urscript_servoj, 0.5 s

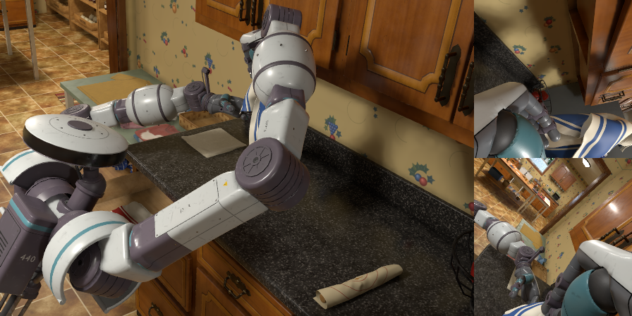R joints -3 142 79 86 142 -62 -30, 672 -23 1425, 28 19 -94, 18 95 24, 0, tips 18 45 153, 30 54 152, 6 64 156. L joints -62 123 113 101 164 -44 43, 706 85 1259, -50 -83 23, -80 55 24, 24, tips 21 -36 153, 30 -81 154, 6 -80 154. Torso joints 300. Base. Camera -306 -1171 1957, 55 68 -47, 79 -60 6
servoj([-0.0584, 2.4778, 1.3837, 1.5039, 2.4698, -1.0821, -0.5293]) # right
rq_move(255) # right
set_thumb([0.018, 0.045, 0.153]) # right
set_index([0.030, 0.054, 0.152]) # right
set_middle([0.006, 0.064, 0.156]) # right
servoj([-1.0845, 2.1515, 1.9762, 1.7593, 2.8574, -0.7677, 0.7420]) # left
rq_move(203) # left
set_thumb([0.021, -0.036, 0.153]) # left
set_index([0.030, -0.081, 0.154]) # left
set_middle([0.006, -0.080, 0.154]) # left
set_torso([0.300])
set_base([0.000, 0.000, 0.0000])

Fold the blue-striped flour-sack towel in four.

set_thumb([0.023, 0.062, 0.148]) # right
set_index([0.029, 0.050, 0.150]) # right
set_middle([0.006, 0.056, 0.152]) # right
servoj([-1.0769, 2.1555, 1.9701, 1.7747, 2.8533, -0.7477, 0.7504]) # left
rq_move(202) # left
set_index([0.029, -0.081, 0.154]) # left
set_base([0.000, 0.000, -0.0001])
